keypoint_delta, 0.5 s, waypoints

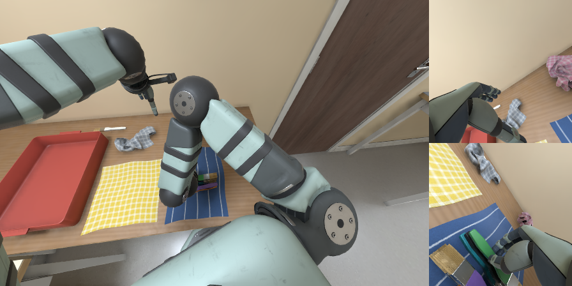R -105 595 232, 5 100 0, -19 1 98, 5, tips 13 28 104, 18 46 105, 4 45 104, -10 44 102. L -214 325 388, 0 100 0, 47 0 -88, 81, tips 13 10 103, 18 -89 104, 3 -89 105, -11 -90 102. Base. Head -28 55. Camera 642, 0 82 57, 100 0 0

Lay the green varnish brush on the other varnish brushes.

R499504502498500504500500494t501512496i499493497m500498499r500499499 L500500500 E500500
